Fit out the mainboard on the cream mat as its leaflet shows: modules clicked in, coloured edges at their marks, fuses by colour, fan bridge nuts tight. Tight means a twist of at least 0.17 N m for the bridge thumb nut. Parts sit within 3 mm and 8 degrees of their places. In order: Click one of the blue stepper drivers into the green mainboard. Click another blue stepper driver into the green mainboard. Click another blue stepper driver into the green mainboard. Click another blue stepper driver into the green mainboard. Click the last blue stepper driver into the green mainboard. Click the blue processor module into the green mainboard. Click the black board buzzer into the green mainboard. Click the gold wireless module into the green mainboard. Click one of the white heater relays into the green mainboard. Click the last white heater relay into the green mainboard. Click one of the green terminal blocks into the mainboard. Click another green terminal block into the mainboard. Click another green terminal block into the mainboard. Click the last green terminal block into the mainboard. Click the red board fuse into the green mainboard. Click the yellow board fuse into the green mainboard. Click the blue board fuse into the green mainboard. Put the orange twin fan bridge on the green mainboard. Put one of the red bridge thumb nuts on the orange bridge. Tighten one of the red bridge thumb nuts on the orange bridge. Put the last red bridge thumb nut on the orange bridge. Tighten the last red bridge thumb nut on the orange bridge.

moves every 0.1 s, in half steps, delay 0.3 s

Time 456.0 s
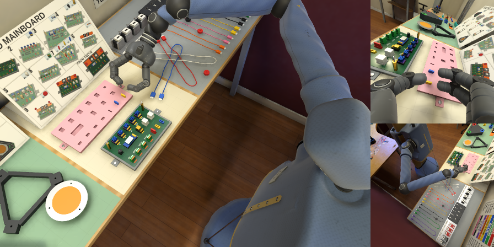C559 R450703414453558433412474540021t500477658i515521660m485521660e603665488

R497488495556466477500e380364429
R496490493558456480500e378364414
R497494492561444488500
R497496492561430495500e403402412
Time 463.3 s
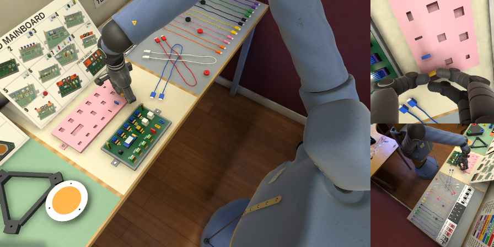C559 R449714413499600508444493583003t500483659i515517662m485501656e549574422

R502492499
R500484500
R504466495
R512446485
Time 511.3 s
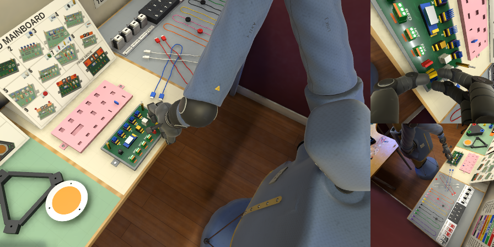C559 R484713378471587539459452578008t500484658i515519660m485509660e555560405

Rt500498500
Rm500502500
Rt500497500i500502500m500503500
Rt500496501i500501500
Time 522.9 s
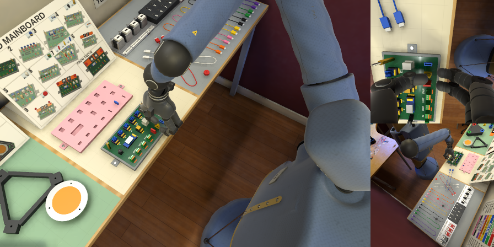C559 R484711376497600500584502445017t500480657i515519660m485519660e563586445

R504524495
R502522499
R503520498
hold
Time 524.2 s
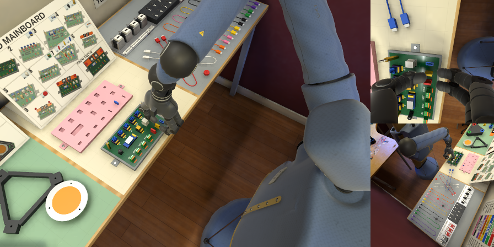C559 R484708377493600503587507451021t500476663i515519660m485519660e566584444

R456484528497418495500t500500499i500501500e493474469
R456488528500416496500e481474462
R457490525500416496500i500501500m500501500e474470450
R458494526501416494500t500499500i500501500e467468440
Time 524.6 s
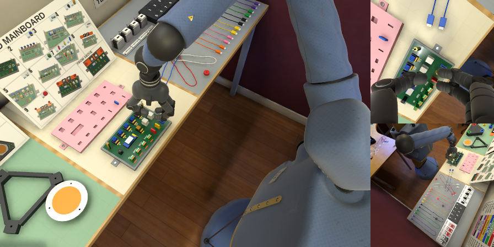C559 R476701382496600497600504500018t500479659i515519660m485519660e569579441

R456496528501414494500e460472436
R456498528501414494500e454476434
R456502528503414493500
R454504529504412495500
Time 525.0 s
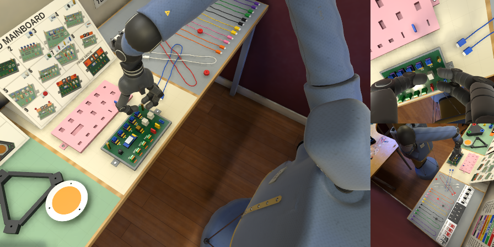C559 R467700388503600495581500558020t500478659i515520660m485520660e563572430

R451506528505408497500
R453512530507406496500
R453518530507404496500e447490415
R455526526507412496500e454502441
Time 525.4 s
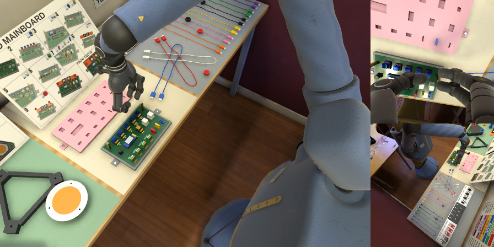C559 R457700395509600500530497595020t500478659i515521660m485521660e553567415

R464530522506428499500e463522490
R476534515506450501500e472530520
R488530507503474501500
R497518499501490502500
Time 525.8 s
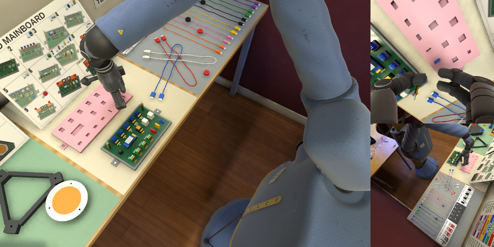C559 R447704402509599510463494593020t500478659i515521660m485521660e543565400

R500506496
hold
R501498497
hold
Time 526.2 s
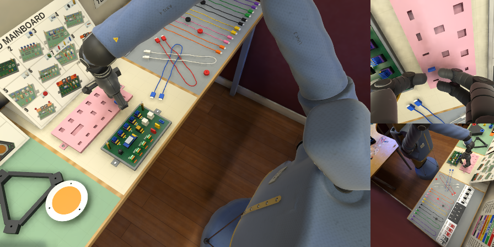C559 R444711405506599514442492581020t500478659i515521660m485521660e539569402

R499502498500502500500
R499508498497506499500
R499514498496508498500
R499516498
R501514497500502500500
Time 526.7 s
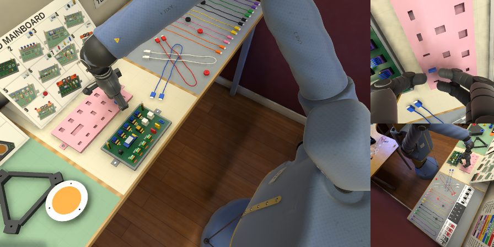C559 R444711404506599514443492581020t500478659i515521660m485521660e539570403

R502510499
R502506499
R502504499
hold
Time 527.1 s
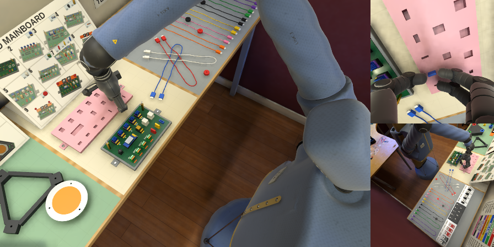C559 R443715404507599512446494584020t500478659i515521660m485521660e537572405

hold
Rt500505500i500495500m500495500
hold
Rt500505500i500495500m500495500
Rt500499500i500501500m500495500
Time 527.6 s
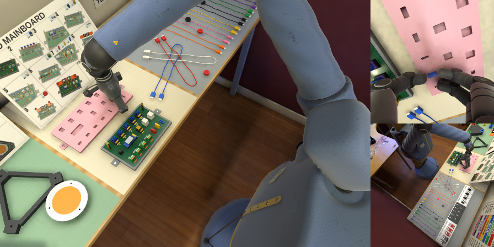C559 R444716405507599512446494584020t500478659i515521660m485521660e537573405

Ri500501500m500495500
Rm500495500
Rm500495500
Rm500495500
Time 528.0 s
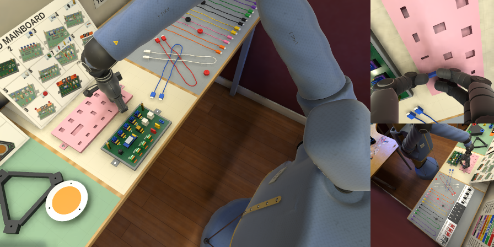C559 R444716405507599512446494584012t500481659i515517660m485515660e537573405

Rt500502500i500499500m500500499
Rt500504498i500498499m500500499
Ri500497499
Rt500504499i500496499m500499500
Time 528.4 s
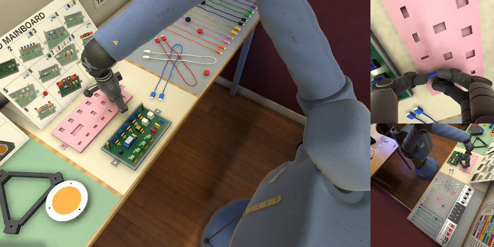C559 R444716405507599512446494584010t500480659i515518660m485509660e537573405

R499492498
R499482498
R505466497
R514446492502500503500
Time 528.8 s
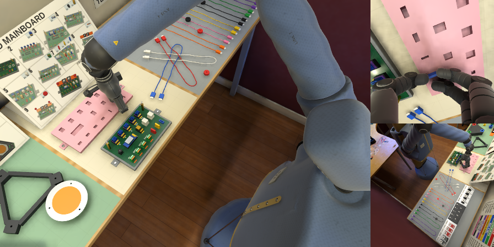C559 R444716405507599512446494584008t500482658i515517660m485509659e537573405

R533436482505500508500i500496498m500499499
R559436470508500514500t500502499i500497499m500499500e573458515
R579450460512500516500m500500501e582470541
R588464457513500518500m500500501e579486559
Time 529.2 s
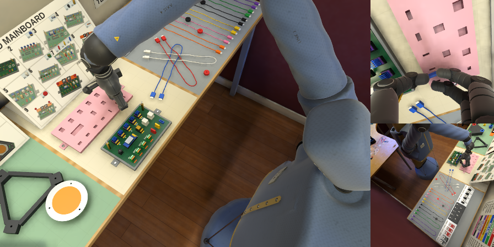C559 R445710404506599512446493584007t500483659i515517660m485508659e541569404

R592482454514500519500e574486546
R592494454513500520500i500496499e560492540
R592508452514500519500t500503498i500496498m500499499e542500537
R590522456514500519500m500500499e528498518
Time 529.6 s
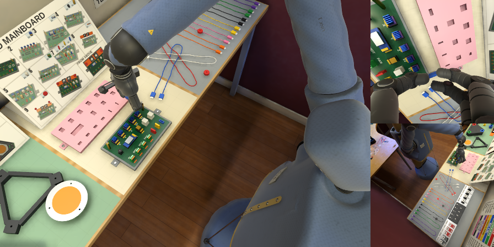C559 R459699397494598520447480583007t500483659i515517660m485508660e559562411

R577536464512500516500t500502499e507496496
R556546472507500512500m500501500e484500489
R533546482503500505500e470508493
R515536490i500497499e473512498
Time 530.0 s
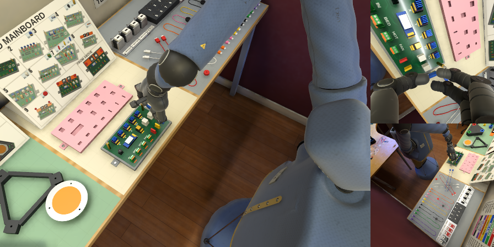C559 R478701388479593530452463580007t500483659i515517660m485507659e569560417

R504520495500500500500e483512503
Re493508507
hold
hold
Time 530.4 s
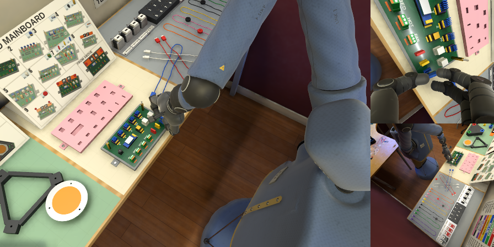C559 R486710384474590534454457578007t500483659i515517660m485508659e565560414

hold
R502500499496500500500
R503504498492502503500
R503504498492502503500
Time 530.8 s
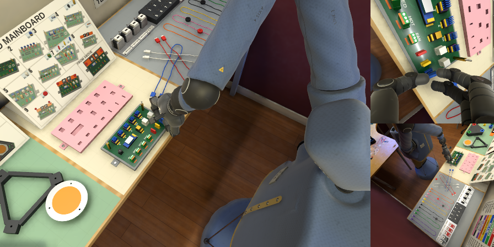C559 R487711384474590534454457578008t500483659i515517660m485508659e564561414

R502504496
R501500497498498501500
R501498497
hold
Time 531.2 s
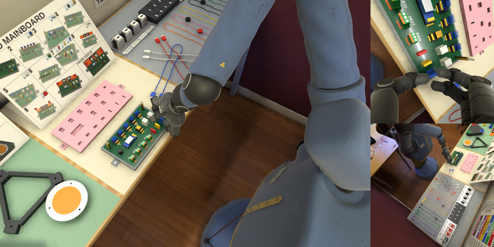C559 R487712384473591530455460580008t500483659i515517660m485508659e566562418

hold
R499498498
R499500498
R499502498
R501502497499502498500
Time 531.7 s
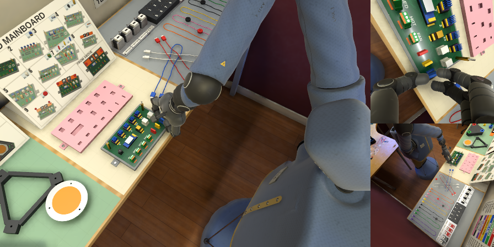C559 R487712384472591529455461580008t500483659i515517660m485508659e566563420

hold
hold
hold
hold
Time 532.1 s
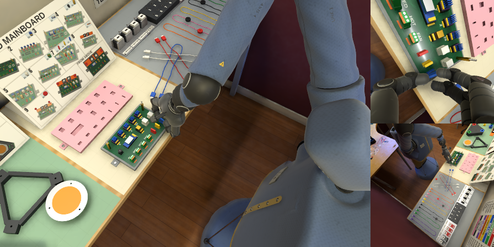C559 R487713384473592529455461581008t500483659i515517660m485508659e566563420

R499500498499500498500
R499500498498500497500
R502500499
hold
hold
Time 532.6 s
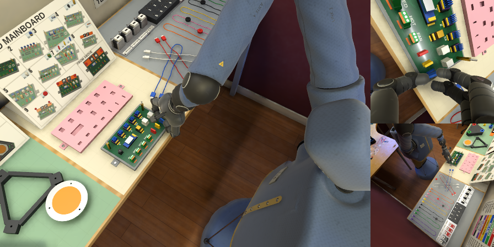C559 R487713383474592529455462581008t500483659i515517660m485508659e566564420

R501498497
hold
hold
R501498497499500498500
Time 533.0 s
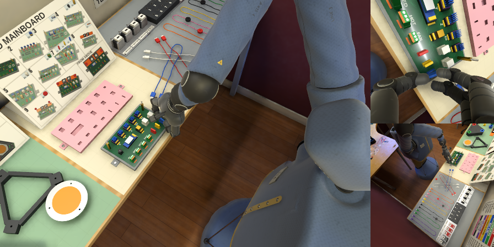C559 R487713384475593528455463581008t500483659i515517660m485508659e566564421

R501498497498500497500
R501498497497500495500
R501498497497498495500
hold
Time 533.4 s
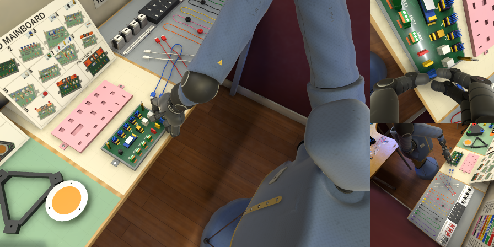C559 R487713383475593528455463581008t500483659i515517660m485508659e566564421

R501498497499500498500
hold
hold
R501498497500500496500
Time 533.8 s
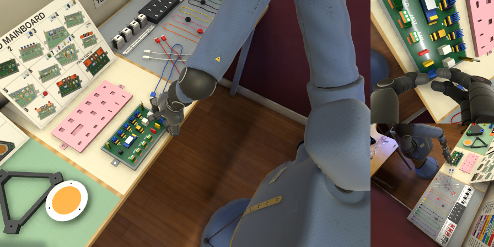C559 R487713383478594526453467582008t500483659i515517660m485508659e566565423

R501496497498500489500
R501496497497500488500
R501496497495500489500i500496498
R501498497496500490500
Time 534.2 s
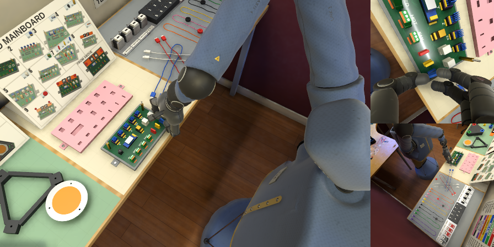C559 R487713383479594525453468582008t500483659i515518660m485508659e566565423

R502498499497500492500
hold
hold
Ri500495498m500499500
